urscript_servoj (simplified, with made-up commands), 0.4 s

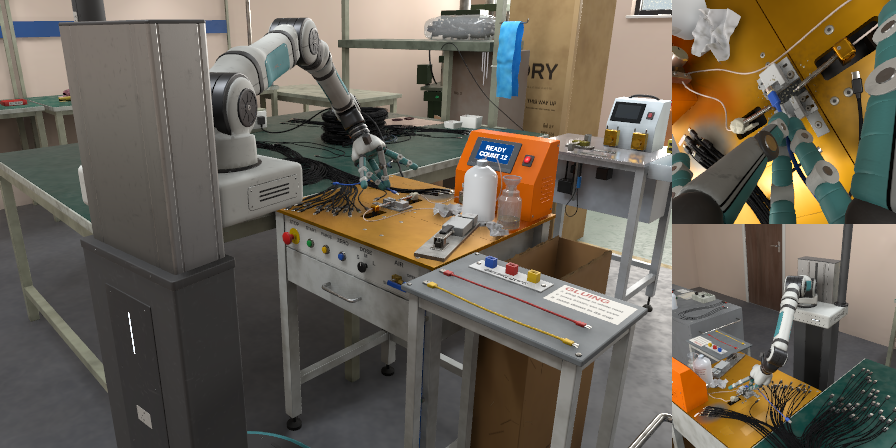R joints -21 67 57 -34 74 -45, 709 102 843, -2 -59 -81, 15 80 -58, 0, tips 0 -5 150, 104 -34 136, 6 6 151, -7 5 151, -105 -34 136. Torso joints 674. Base. Camera -571 -832 1277, 71 62 -33, 66 -75 -1
servoj([-0.3638, 1.1697, 0.9970, -0.6001, 1.2968, -0.7908])
rq_move(255)
set_thumb([0.000, -0.005, 0.150])
set_index([0.104, -0.034, 0.136])
set_middle([0.006, 0.006, 0.151])
set_ring([-0.007, 0.005, 0.151])
set_little([-0.105, -0.034, 0.136])
set_torso([0.674])
set_base([0.000, 0.000, 0.0000])

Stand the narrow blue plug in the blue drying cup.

servoj([-0.3641, 1.1477, 1.0034, -0.5972, 1.3110, -0.7993])
set_thumb([0.000, 0.008, 0.144])
set_index([0.098, -0.032, 0.141])
set_middle([-0.002, -0.002, 0.146])
set_ring([0.002, -0.002, 0.146])
set_little([-0.096, -0.031, 0.142])
set_base([0.000, 0.000, 0.0003])
